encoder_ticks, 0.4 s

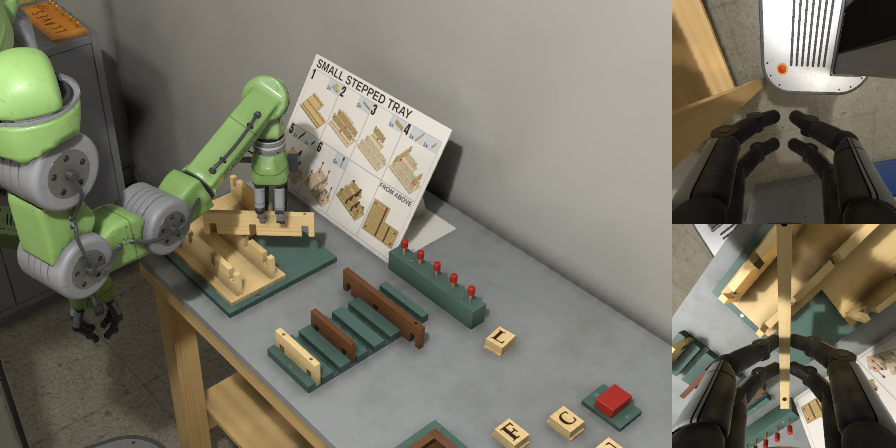R joints -30 1 66 46 119 148 86, 484 32 942, -1 -1 -100, 45 89 -1, 6, tips 18 -10 146, 18 12 146, -18 11 147, -18 -11 146. L joints -4 -42 -4 110 158 76 162, 134 195 630, 0 0 -100, -100 0 0, 9, tips 18 13 147, 18 -12 146, -18 -12 147, -18 13 146. Torso joints 727. Base. Camera 27 -1282 1980, 33 72 -61, 91 -41 0
1710,2054,2799,2569,3407,3734,3027,6,18,-10,146,18,12,146,-18,11,147,-18,-11,146,2006,1573,2003,3304,3851,2917,3895,9,18,13,147,18,-12,146,-18,-12,147,-18,13,146,727,0,0,2048

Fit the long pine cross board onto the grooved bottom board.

1583,2181,2725,2486,3467,3665,2998,0,18,6,138,18,-11,135,-18,-13,134,-18,11,135,2008,1569,2006,3312,3849,2924,3891,10,18,13,147,18,-13,146,-18,-13,147,-18,12,147,724,0,0,2048
